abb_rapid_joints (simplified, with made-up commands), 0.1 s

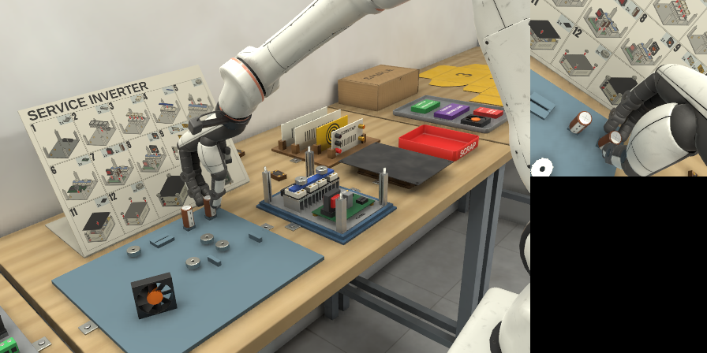R joints 2 19 104 -13 24 3, 713 -11 48, 0 0 -100, 99 -11 0, 12, tips 22 46 176, 34 80 178, 9 79 178, -14 57 91, -30 56 82. Torso joints 445. Base. Camera 9 607 512, 60 -68 -42, -77 -63 -7
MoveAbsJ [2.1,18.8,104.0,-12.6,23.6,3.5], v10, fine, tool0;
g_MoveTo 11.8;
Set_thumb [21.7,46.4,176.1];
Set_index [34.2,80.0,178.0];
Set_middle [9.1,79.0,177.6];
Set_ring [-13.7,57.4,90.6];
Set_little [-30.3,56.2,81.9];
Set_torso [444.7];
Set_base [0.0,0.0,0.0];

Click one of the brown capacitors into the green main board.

MoveAbsJ [2.1,18.2,103.9,-12.4,24.4,2.9], v30, fine, tool0;
g_MoveTo 0.0;
Set_thumb [23.7,69.4,169.1];
Set_index [31.2,68.0,174.0];
Set_middle [7.8,69.9,173.0];
Set_ring [-14.7,57.4,86.6];
Set_little [-29.3,57.2,78.0];
